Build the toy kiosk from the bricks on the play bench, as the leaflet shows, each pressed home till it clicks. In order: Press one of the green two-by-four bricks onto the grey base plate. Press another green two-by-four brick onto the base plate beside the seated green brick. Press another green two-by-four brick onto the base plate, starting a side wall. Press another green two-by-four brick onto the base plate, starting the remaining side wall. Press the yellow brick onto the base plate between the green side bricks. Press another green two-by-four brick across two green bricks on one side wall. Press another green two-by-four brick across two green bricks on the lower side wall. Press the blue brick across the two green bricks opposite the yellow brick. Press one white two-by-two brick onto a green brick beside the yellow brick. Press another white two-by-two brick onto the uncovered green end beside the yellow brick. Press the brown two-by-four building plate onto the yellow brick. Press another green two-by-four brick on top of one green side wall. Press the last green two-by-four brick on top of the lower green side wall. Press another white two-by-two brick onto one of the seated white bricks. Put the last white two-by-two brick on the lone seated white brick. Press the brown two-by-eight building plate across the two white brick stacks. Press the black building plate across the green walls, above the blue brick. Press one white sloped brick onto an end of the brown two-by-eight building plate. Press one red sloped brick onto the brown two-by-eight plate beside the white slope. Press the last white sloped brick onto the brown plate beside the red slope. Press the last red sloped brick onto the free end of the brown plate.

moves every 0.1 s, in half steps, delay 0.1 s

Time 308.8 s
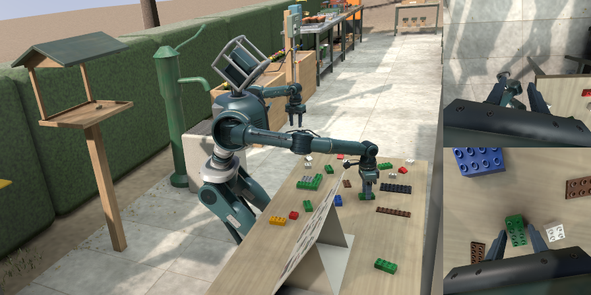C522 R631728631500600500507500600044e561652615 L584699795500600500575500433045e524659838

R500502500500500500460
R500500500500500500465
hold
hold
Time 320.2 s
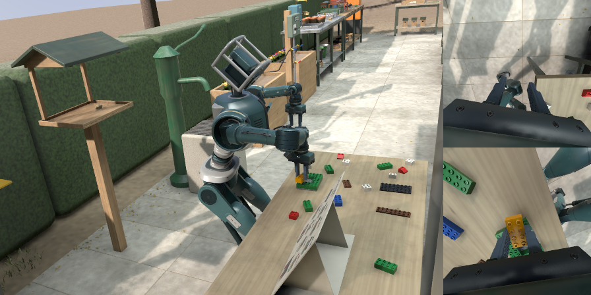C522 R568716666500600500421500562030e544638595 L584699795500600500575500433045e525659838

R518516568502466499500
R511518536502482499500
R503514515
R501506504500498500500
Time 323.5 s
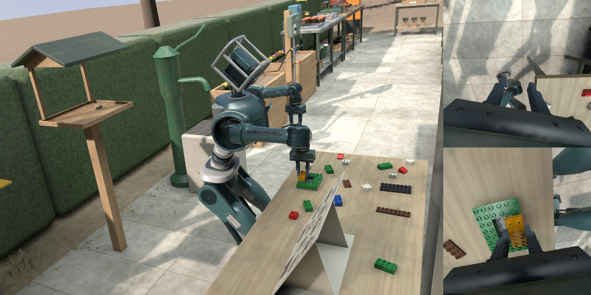C522 R571721678499600501410499543030e556642608 L584699795500600500575500433045e525659838

R502508499
R500510500
R500506500
hold
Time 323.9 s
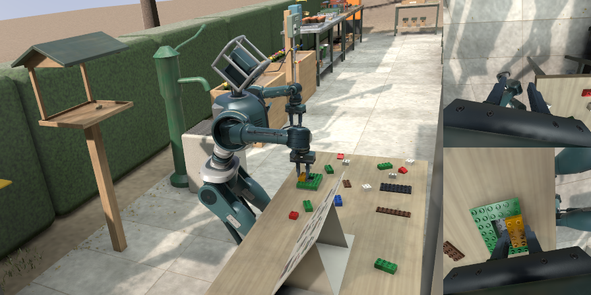C522 R572723678499600501410499543030e556643608 L584699795500600500575500433045e525659838

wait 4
R500504500
R500510500
R500512500
R500508500
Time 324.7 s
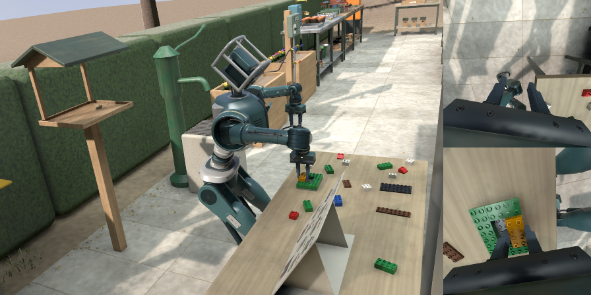C522 R572724678499600501410499543030e556644608 L584699795500600500575500433045e525659838

R500504500
hold
hold
hold
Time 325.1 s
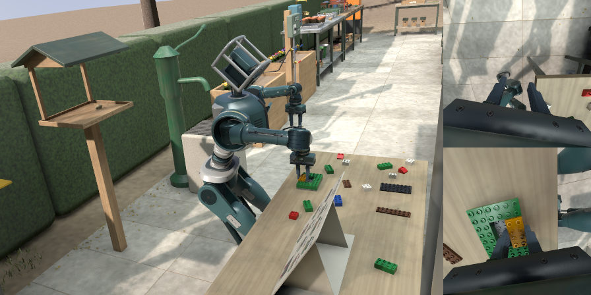C522 R572725678499600501410499543030e556645608 L584699795500600500575500433045e525659838

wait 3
R500502500
hold
R500504500
R500508500
R500514500
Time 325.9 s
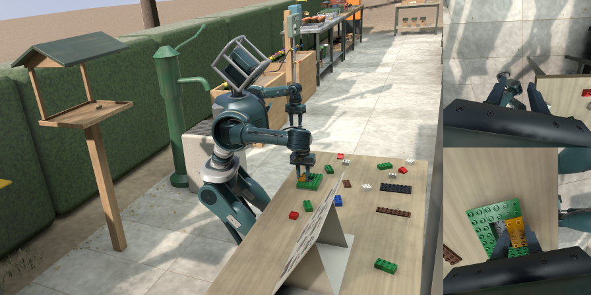C522 R572726678499600501410499543030e556645608 L584699795500600500575500433045e525659838

R500518500
R500524500
R500528500
hold
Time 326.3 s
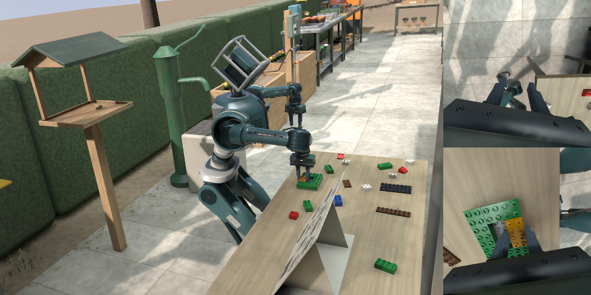C522 R572727678500600501410499543030e557646609 L584699795500600500575500433045e525659838

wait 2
R500512500
R500502500500500500511
R500500500
hold
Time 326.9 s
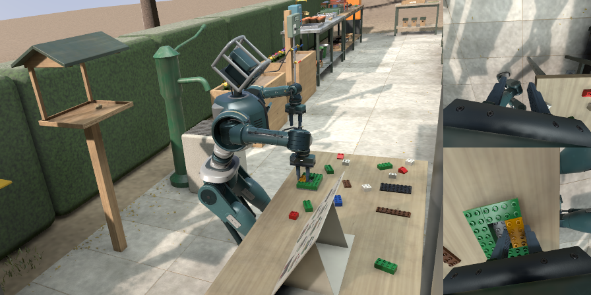C522 R572727678500600501410499543030e557646608 L584700795500600500575500433045e524659838

hold
R500496500501500502503
R499474498
R500452490500498500500
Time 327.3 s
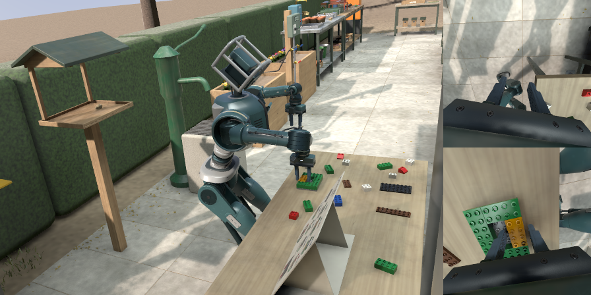C522 R572727678499600501410499543044e557646608 L584699795500600500575500433045e525659838

R495446455499490498500
R491454414499482498500e437462432
R487472384500476500500e411474411
R487488370498472501500e395488410
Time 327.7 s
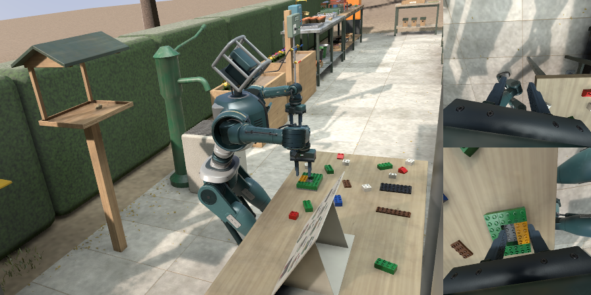C522 R571716668500600501407500537044e549639599 L584699795500600500575500433045e525659838

R487496363498470501500e385498420
R486496366499470498500e380504433
R487498374499472498500e389508451
R488504389497474500500
